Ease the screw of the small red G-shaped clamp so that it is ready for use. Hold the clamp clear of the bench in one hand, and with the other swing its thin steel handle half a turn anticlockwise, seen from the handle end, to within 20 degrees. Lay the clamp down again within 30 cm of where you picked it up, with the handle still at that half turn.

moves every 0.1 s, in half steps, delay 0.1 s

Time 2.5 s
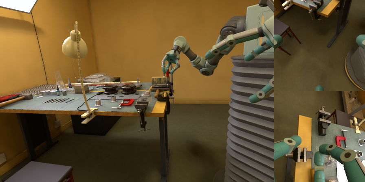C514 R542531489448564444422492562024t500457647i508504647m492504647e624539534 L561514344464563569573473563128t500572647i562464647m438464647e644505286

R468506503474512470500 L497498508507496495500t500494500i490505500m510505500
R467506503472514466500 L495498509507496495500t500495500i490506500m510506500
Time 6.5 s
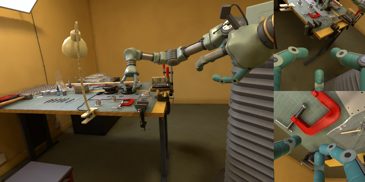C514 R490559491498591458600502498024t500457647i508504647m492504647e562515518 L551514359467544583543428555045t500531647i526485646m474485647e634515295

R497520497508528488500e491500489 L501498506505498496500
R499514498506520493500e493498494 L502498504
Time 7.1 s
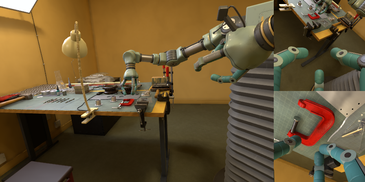C514 R489562491498593463599496484024t500457647i508504647m492504647e561515517 L551514360467543584541426554045t500531647i526485646m474485647e634516296

R504496498
hold
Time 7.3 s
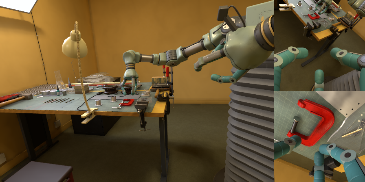C514 R489562491498593463599496484024t500457647i508504647m492504647e561515517 L551514360467543584541426554045t500531647i526485646m474485647e634516296

hold
L504496500
R506494499 L506494499
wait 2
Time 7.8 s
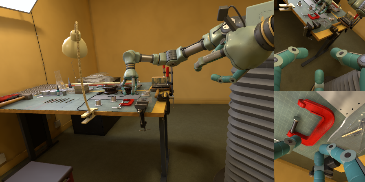C514 R489562491498593463599496484024t500457647i508504647m492504647e561515517 L551514360467543584541426554045t500531647i526485646m474485647e634516295

hold
hold
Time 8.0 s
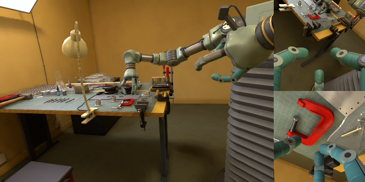C514 R490562491498593463599496484024t500457647i508504647m492504647e561515517 L551514360467543584541426554045t500531647i526485646m474485647e634516295

R505506487500502500500
R509518475
R512538467500504500500
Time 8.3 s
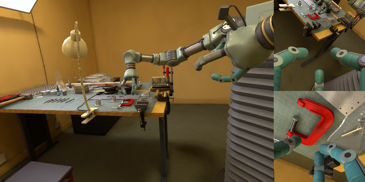C514 R490563489498593463599496484024t500457647i508504647m492504647e561516517 L551514360467543584541426554045t500531647i526485646m474485647e634516295

R511552469
R509554481
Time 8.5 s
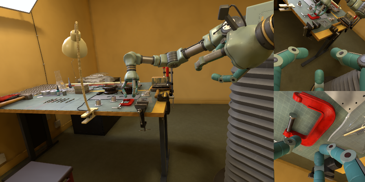C514 R491569486497593463598496482024t500457647i508504647m492504647e562519516 L551514360467543584541426554045t500531647i526485646m474485647e634516295

R506546489
R505530496
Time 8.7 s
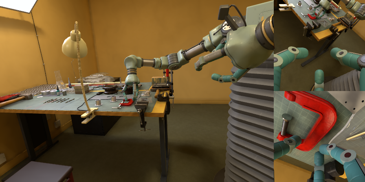C514 R491572486497593463598496482024t500457647i508504647m492504647e563522515 L551514360467543584541426554045t500531647i526485646m474485647e634516295

R504518498
hold
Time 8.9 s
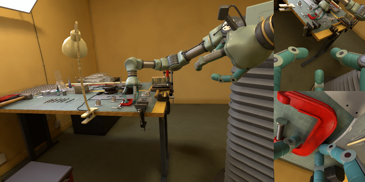C514 R491575485497593463598496482024t500457647i507504647m492504647e563523514 L551514360467543584541426554045t500531647i526485646m474485647e634516295

hold
R502500499
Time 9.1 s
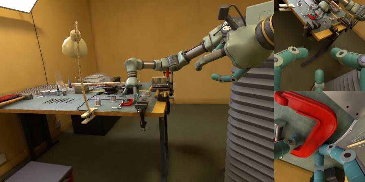C514 R491575485497593463598496482024t500457646i507504646m492504647e563523514 L551514360467543584541426554045t500531647i526485646m474485647e634516295

Rt500501500i500500499
hold
Rt500504500i497498500m504498499
Rt500504500
Rt500505500
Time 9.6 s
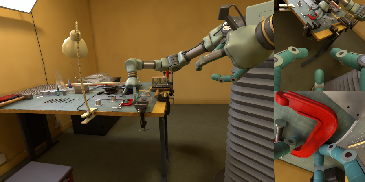C514 R491575485497593463598496482022t500458646i506503647m493503647e563523514 L551514360467543584541426554045t500531647i526485646m474485647e634516295

Rt500505500
R504500498t500505500
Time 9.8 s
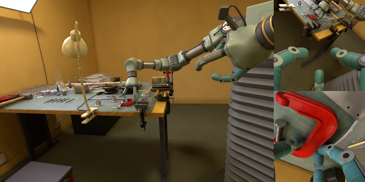C514 R491575485497593463598496482019t500461647i505502647m493503648e563523514 L551514360467543584541426554045t500531647i526485646m474485647e634516295

Rt500505500
Rt500505499i493496496m509497495
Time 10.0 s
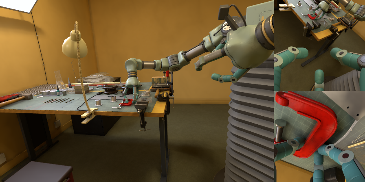C514 R491575485497593463598496482017t500464647i505502647m493502647e563523514 L551514360467543584541426554045t500531647i526485646m474485647e634516295

Rt500516495i480489485m522489485
Rt500526490i470483473m532483472
Rt500529488i467483468m534482468
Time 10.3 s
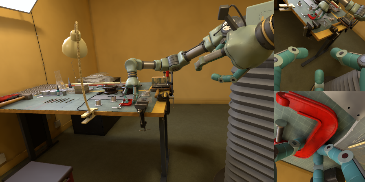C514 R491575485497593463598496482013t500466646i504500646m495501646e563523514 L551514360467543584541426554045t500531647i526485646m474485647e634516295

Ri467483469m534483468
R506500499499500498500
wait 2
R504500498
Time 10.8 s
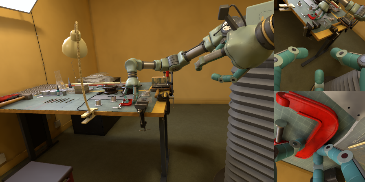C514 R491575485497593462598496482013t500466645i504501646m495501646e563523514 L551514360467543584541426554045t500531647i526485646m474485647e634516295

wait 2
R504494498 L498498505505498496500
R504484498 L493498514509496492500
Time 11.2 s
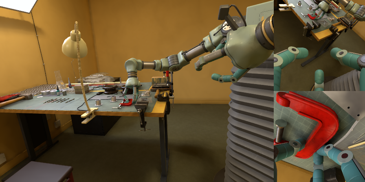C514 R491575485497593462598496482013t500466645i504501646m495501646e563523514 L551514360467543584540426554045t500531647i526485646m474485647e634516295

R504468498 L486500523518490486500
R505446496t500522492i472486477m529485476 L481498532523488482500
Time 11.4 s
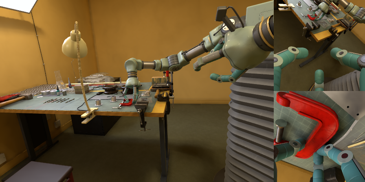C514 R491573485498593462598495482013t500466645i504501646m494501646e563523514 L549514362466540585535421550045t500531647i526485646m474485647e633517297

R507418491498494505500 L479498537527484477500
R513394484498488510500t500525490i470484473m532484472e498466520 L476498541530484474500
